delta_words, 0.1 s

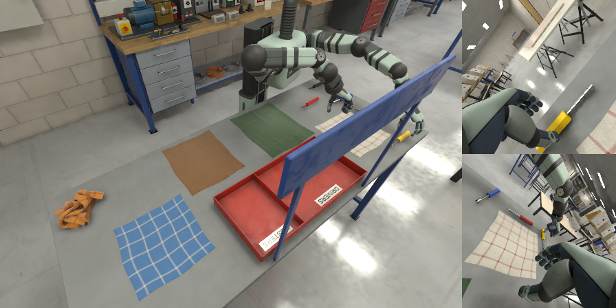R 441 589 827, 0 100 0, 100 0 10, 50, tips 12 8 105, 18 71 106, 3 70 105, -10 72 102. L 800 710 828, 2 100 -5, -58 5 82, 49, tips 13 -9 105, 18 -71 106, 3 -71 105, -10 -71 102. Base. Camera 770, -1 72 69, 100 1 0

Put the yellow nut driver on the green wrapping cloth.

R near 1 tipaway 0 close 1t500500500i500500500m500500500r500500500 L down 14 near 1 tipaway 0 open 1t500501500i500500500m500500500r500500500 B500500500
